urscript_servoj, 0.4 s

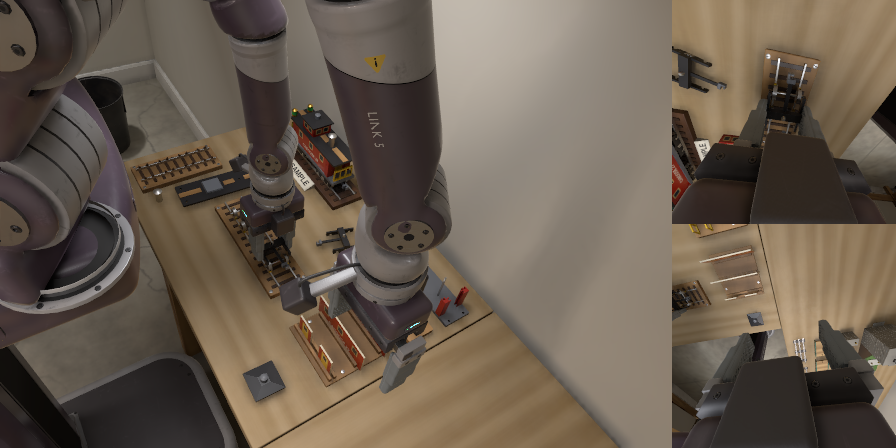R joints 35 21 18 122 0 19 -35, 308 -365 1057, 0 0 -100, 0 -100 0, 94. L joints -39 75 -7 106 0 7 -50, 356 -52 856, 0 0 -100, -100 0 0, 46. Torso joints 852. Base. Camera 89 -555 1563, 42 52 -75, 84 -53 10
servoj([0.6156, 0.3589, 0.3193, 2.1344, -0.0018, 0.3297, -0.6139]) # right
rq_move(0) # right
servoj([-0.6825, 1.3112, -0.1297, 1.8432, -0.0086, 0.1166, -0.8770]) # left
rq_move(129) # left
set_torso([0.852])
set_base([0.000, 0.000, 0.0000])

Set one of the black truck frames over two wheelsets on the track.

servoj([-0.6786, 1.3346, -0.1238, 1.8241, 0.0600, 0.1036, -0.9577]) # left
rq_move(157) # left
